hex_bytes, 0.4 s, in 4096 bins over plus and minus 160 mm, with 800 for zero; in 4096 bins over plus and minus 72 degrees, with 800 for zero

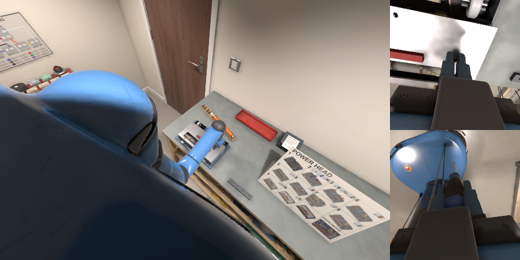R 234 931 -145, 0 100 0, 66 0 -75, 30. L 123 820 420, 0 100 0, 73 0 -69, 8. Base. Head 44 56. Camera 1728, 0 83 56, 100 0 0

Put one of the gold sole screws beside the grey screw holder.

800800800800800800FFB80180177A800800800FFF800800800800800
